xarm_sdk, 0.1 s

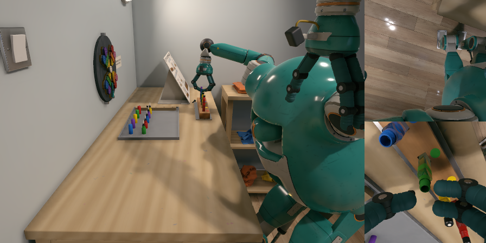R 147 -620 111, 12 12 -99, -71 70 0, 16, tips 0 -17 130, 12 16 130, -12 14 130. L 242 285 309, 0 0 -100, 0 -100 0, 126, tips 0 75 145, 12 -74 147, -12 -74 147. Base. Camera 580 645 441, -23 -91 -35, -97 25 0
right.set_servo_cartesian([146.7, -620.3, 110.9, -179.8, 9.8, -134.6])
right.set_gripper_position(105)
right.move_thumb(0.0, -17.4, 129.6)
right.move_index(11.5, 16.1, 130.3)
right.move_middle(-11.5, 14.4, 129.9)
left.set_servo_cartesian([242.3, 285.0, 309.1, 180.0, 0.0, -0.1])
left.set_gripper_position(850)
left.move_thumb(0.0, 75.1, 145.4)
left.move_index(11.5, -74.0, 146.6)
left.move_middle(-11.5, -74.0, 146.6)
base.move(0.0, 0.0, 0.0)

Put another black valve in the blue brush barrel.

right.set_gripper_position(114)
right.move_thumb(0.0, -17.4, 129.7)
right.move_index(11.5, 16.9, 130.3)
right.move_middle(-11.5, 16.5, 130.8)
left.set_servo_cartesian([242.2, 284.7, 309.4, 180.0, 0.0, -0.1])
base.move(-0.1, -0.1, 0.0)
